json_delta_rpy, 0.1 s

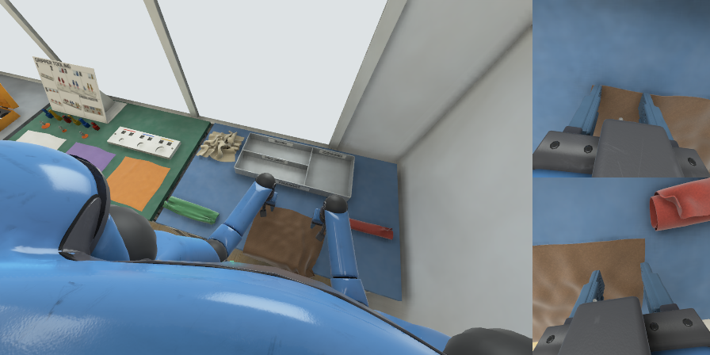R 411 -125 43, -1 0 -100, 0 -100 0, 54. L 448 129 14, 0 0 -100, 0 -100 0, 54. Base. Camera 94 19 896, 49 15 -86, 29 -96 0

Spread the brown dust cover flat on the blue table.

{"right": {"position": {"x": 5.3, "y": -0.6, "z": -3.6}}}
